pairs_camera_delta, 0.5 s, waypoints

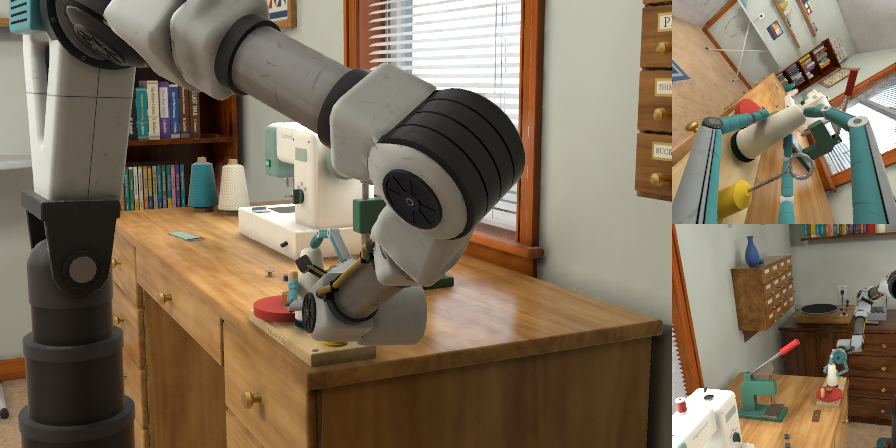R -31 72 1347, -33 -11 94, 83 -50 23, 51, tips 0 -33 202, 35 20 201, -15 16 203. Base. Camera 395, -1 -99 -16

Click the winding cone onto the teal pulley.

position x=-1 y=-80 z=-14 rotation rx=-0.2 ry=+0.0 rz=-0.2 grip=+31 thumb thumb_x=+0 thumb_y=-12 thumb_z=-2 index index_x=+15 index_y=+8 index_z=-1 middle middle_x=-24 middle_y=+8 middle_z=-3 | base forward=+0 left=+0 turn_left=+0.0
